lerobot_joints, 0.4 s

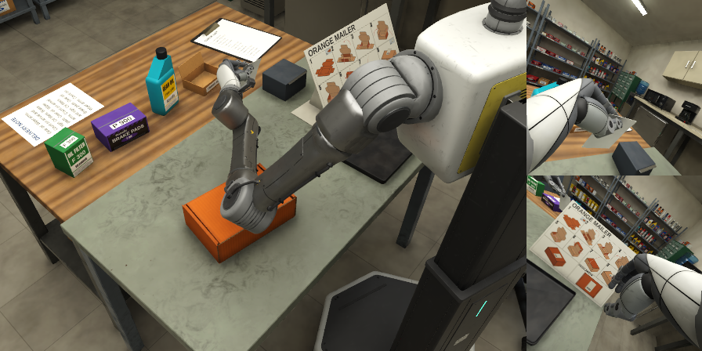R joints -9 102 -34 127 -18 -10 99, 459 -394 246, 19 8 -98, 89 40 21, 30, tips 15 28 134, 25 74 136, 6 74 135, -11 74 131. L joints 14 37 -30 92 -11 1 112, 689 198 228, 42 -85 -32, -89 -31 -34, 0, tips 17 -43 134, 18 -53 135, 7 -49 67, -11 -47 60. Torso joints 852. Base. Camera -445 752 1087, 60 -32 -73, -48 -88 -1
{"right_j1.pos": -9.3, "right_j2.pos": 102.3, "right_j3.pos": -34.1, "right_j4.pos": 126.7, "right_j5.pos": -17.7, "right_j6.pos": -10.4, "right_j7.pos": 98.7, "right_grip.pos": 29, "right_thumb_x.pos": 14.8, "right_thumb_y.pos": 27.8, "right_thumb_z.pos": 134.4, "right_index_x.pos": 24.5, "right_index_y.pos": 73.6, "right_index_z.pos": 135.8, "right_middle_x.pos": 6.2, "right_middle_y.pos": 73.9, "right_middle_z.pos": 135.3, "right_ring_x.pos": -11.2, "right_ring_y.pos": 74.1, "right_ring_z.pos": 131.3, "left_j1.pos": 13.7, "left_j2.pos": 36.7, "left_j3.pos": -29.6, "left_j4.pos": 92.1, "left_j5.pos": -11.1, "left_j6.pos": 1.2, "left_j7.pos": 111.9, "left_grip.pos": 0, "left_thumb_x.pos": 17.4, "left_thumb_y.pos": -43.5, "left_thumb_z.pos": 133.7, "left_index_x.pos": 18.3, "left_index_y.pos": -53.5, "left_index_z.pos": 135.0, "left_middle_x.pos": 6.8, "left_middle_y.pos": -48.5, "left_middle_z.pos": 67.3, "left_ring_x.pos": -11.2, "left_ring_y.pos": -47.1, "left_ring_z.pos": 60.2, "t1.pos": 852.3, "forward.pos": 0.0, "left.pos": 0.0, "turn_left.pos": 0.0}

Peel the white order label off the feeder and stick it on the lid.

{"right_j1.pos": -9.1, "right_j2.pos": 102.3, "right_j3.pos": -34.5, "right_j4.pos": 126.7, "right_j5.pos": -17.6, "right_j6.pos": -10.5, "right_j7.pos": 98.5, "right_grip.pos": 29, "right_thumb_x.pos": 14.6, "right_thumb_y.pos": 27.7, "right_thumb_z.pos": 133.9, "right_index_x.pos": 24.6, "right_index_y.pos": 73.5, "right_index_z.pos": 135.8, "right_middle_x.pos": 6.2, "right_middle_y.pos": 73.7, "right_middle_z.pos": 135.6, "right_ring_x.pos": -11.2, "right_ring_y.pos": 74.1, "right_ring_z.pos": 131.3, "left_j1.pos": 2.6, "left_j2.pos": 42.3, "left_j3.pos": -23.6, "left_j4.pos": 97.7, "left_j5.pos": -16.7, "left_j6.pos": 10.0, "left_j7.pos": 117.0, "left_grip.pos": 0, "left_thumb_x.pos": 21.1, "left_thumb_y.pos": -72.0, "left_thumb_z.pos": 119.7, "left_index_x.pos": 24.2, "left_index_y.pos": -24.9, "left_index_z.pos": 119.5, "left_middle_x.pos": 6.8, "left_middle_y.pos": -48.5, "left_middle_z.pos": 67.7, "left_ring_x.pos": -11.2, "left_ring_y.pos": -46.5, "left_ring_z.pos": 60.0, "t1.pos": 852.8, "forward.pos": 0.0, "left.pos": 0.0, "turn_left.pos": 0.0}
